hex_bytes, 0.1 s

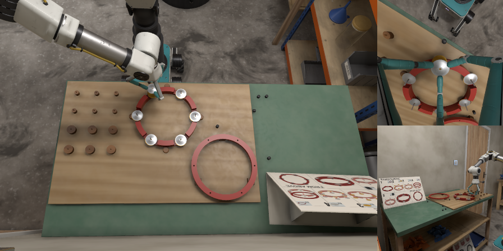R -92 979 492, -1 100 -1, 100 1 1, 35, tips 0 -23 166, 21 12 167, -21 12 167. Base. Camera 1020, 5 94 33, 100 -6 0

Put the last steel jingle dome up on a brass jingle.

7FD7FB801800800800E1F8008008008008008007ED80A805800800800
